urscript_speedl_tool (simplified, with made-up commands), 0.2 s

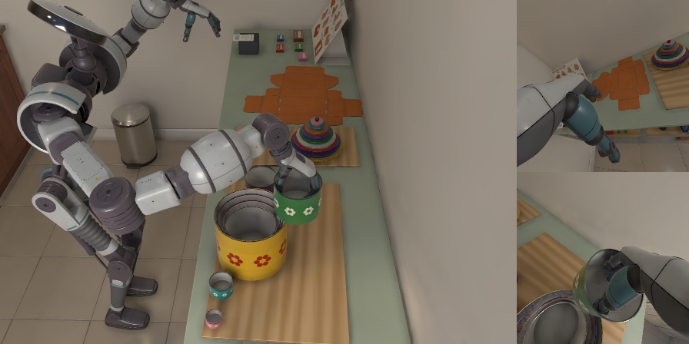R 78 1058 1113, -22 97 -2, 97 22 1, 77, tips 20 20 157, 30 131 153, 7 105 159. L -269 1003 2047, 0 100 0, -95 0 -33, 119, tips 21 14 152, 30 -130 154, 6 -130 154. Base. Camera 1373, -1 66 75, 100 2 0

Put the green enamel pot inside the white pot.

right: speedl(in_tool([0.026, -0.207, 0.045, -0.02, -0.02, 0.04]), a=5)
right: rq_move(0)
right: set_thumb([0.006, 0.000, -0.003])
right: set_index([0.000, 0.000, 0.000])
right: set_middle([0.000, 0.000, 0.000])
left: speedl(in_tool([0.000, 0.000, 0.000, 0.00, 0.00, 0.00]), a=5)
left: rq_move(0)
left: set_thumb([0.000, 0.000, 0.000])
left: set_index([0.000, 0.000, 0.000])
left: set_middle([0.000, 0.000, 0.000])
set_base([0.000, 0.000, 0.00])
